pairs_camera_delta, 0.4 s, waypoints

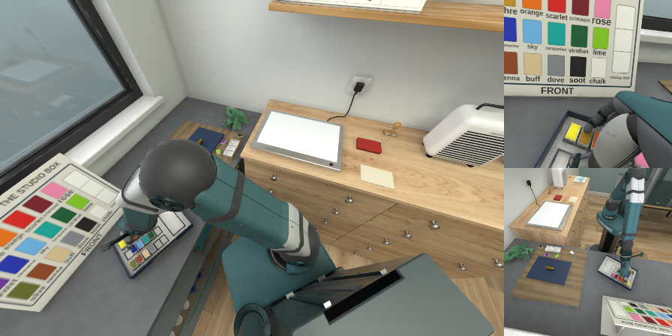R -462 273 623, -29 85 44, -68 -50 53, 21, tips 14 22 124, 15 72 126, 6 44 67. Base. Camera 710, 0 -59 -81

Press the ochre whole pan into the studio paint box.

position x=+0 y=+8 z=+11 rotation rx=-0.1 ry=+1.0 rz=-1.0 grip=-1 thumb thumb_x=+0 thumb_y=+0 thumb_z=+0 index index_x=+0 index_y=-1 index_z=-1 middle middle_x=+0 middle_y=-1 middle_z=+7 | base forward=+0 left=+0 turn_left=+0.0
